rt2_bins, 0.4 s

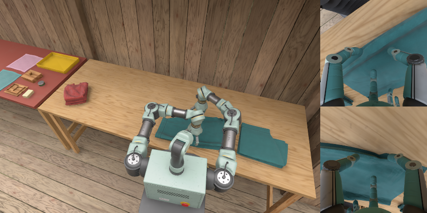R 621 -95 51, 0 0 -100, -12 -99 0, 74, tips 0 -45 147, 39 23 147, -39 22 147. L 399 -69 61, 0 0 -100, 11 99 0, 74, tips 0 46 147, 39 -22 147, -39 -22 147. Base. Camera -390 -35 1226, 66 16 -74, 20 -98 -3

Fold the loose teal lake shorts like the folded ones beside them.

0 128 129 127 128 128 130 121 128 128 128 128 128 128 128 128 128 128 127 127 128 128 129 121 128 128 128 128 128 128 128 128 128 128 128 128
